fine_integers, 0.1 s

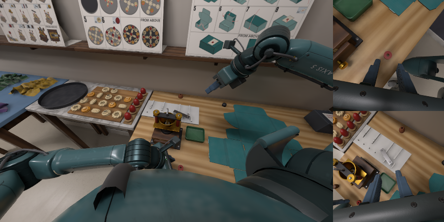R 401 -329 273, 48 15 -87, 29 -96 0, 32. L 237 -104 70, -4 -50 -87, -100 6 0, 37. Base. Head -20 46. Camera 105 -27 532, 66 -24 -72, -34 -94 0
40077,-32886,27297,-29266,-4397,-7814,3155,23679,-10424,6980,18599,-19760,4938,3678,0,0,0,-3433,7976

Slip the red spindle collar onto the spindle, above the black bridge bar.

40077,-32887,27296,-29267,-4398,-7814,3155,23697,-10694,6635,18586,-19779,4930,3678,-4,-19,-1,-3418,7977
